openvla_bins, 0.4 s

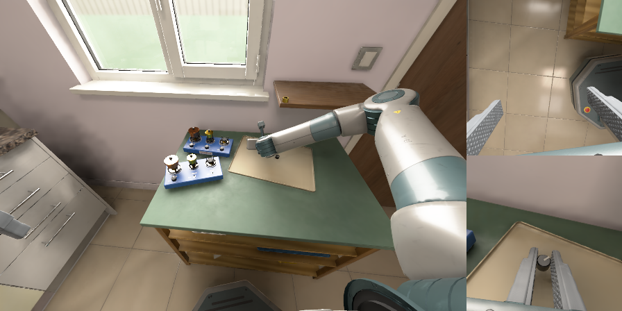R 126 -73 840, -1 -15 99, 100 -1 1, 20. L -505 162 309, 0 73 69, 99 -12 12, 128. Base. Head -10 43. Camera 1355, 0 -73 -69

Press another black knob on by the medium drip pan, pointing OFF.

81 152 90 128 86 90 1 128 128 128 128 128 128 255 128 128 128 128 128
